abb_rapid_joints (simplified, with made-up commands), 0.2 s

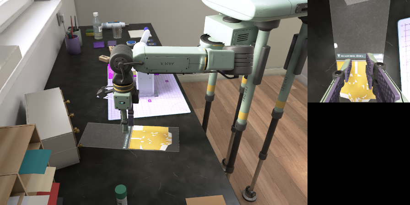R joints -73 115 87 91 65 92 7, 707 216 958, 0 0 -100, -44 -90 0, 29. Torso joints 605. Camera 877 874 1507, -32 -77 -56, -92 38 0
MoveAbsJ [-72.7,114.7,87.4,90.5,65.3,92.1,7.2], v10, fine, tool0;
g_MoveTo 29.1;
Set_torso [604.6];

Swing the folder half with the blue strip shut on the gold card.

MoveAbsJ [-72.8,111.8,86.2,91.7,68.1,92.8,5.9], v80, fine, tool0;
g_MoveTo 69.0;
